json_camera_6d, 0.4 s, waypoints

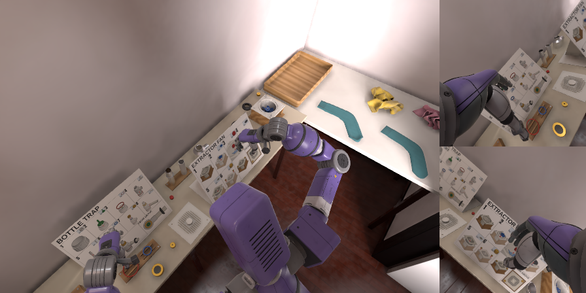R 113 16 1096, 2 57 82, -86 -41 31, 36, tips 15 21 125, 24 72 126, 6 72 125, -10 40 66. L -334 353 878, 2 57 82, 42 74 -52, 96, tips 15 12 123, 21 -106 124, 4 -106 125, -13 -107 122. Base. Camera 2097, -2 -57 -82
{"right": {"position": [0.113, 0.016, 1.096], "rotation": [-0.514, 0.714, -0.476, -0.858, -0.412, 0.308], "gripper": 0.036, "thumb": [0.015, 0.021, 0.125], "index": [0.024, 0.072, 0.126], "middle": [0.006, 0.072, 0.125], "ring": [-0.010, 0.040, 0.066]}, "left": {"position": [-0.334, 0.353, 0.878], "rotation": [0.908, -0.355, 0.222, 0.418, 0.742, -0.525], "gripper": 0.096, "thumb": [0.015, 0.012, 0.123], "index": [0.021, -0.106, 0.124], "middle": [0.004, -0.106, 0.125], "ring": [-0.013, -0.107, 0.122]}, "base": [0.000, 0.000, 0.000]}

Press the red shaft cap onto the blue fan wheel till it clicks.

{"right": {"position": [0.114, 0.016, 1.097], "rotation": [-0.514, 0.713, -0.476, -0.858, -0.412, 0.308], "gripper": 0.035, "thumb": [0.015, 0.021, 0.125], "index": [0.024, 0.071, 0.126], "middle": [0.006, 0.072, 0.125], "ring": [-0.010, 0.040, 0.066]}, "left": {"position": [-0.333, 0.352, 0.878], "rotation": [0.908, -0.354, 0.223, 0.418, 0.741, -0.525], "gripper": 0.096, "thumb": [0.015, 0.012, 0.123], "index": [0.021, -0.106, 0.124], "middle": [0.004, -0.106, 0.125], "ring": [-0.013, -0.107, 0.122]}, "base": [-0.015, 0.039, -0.012]}
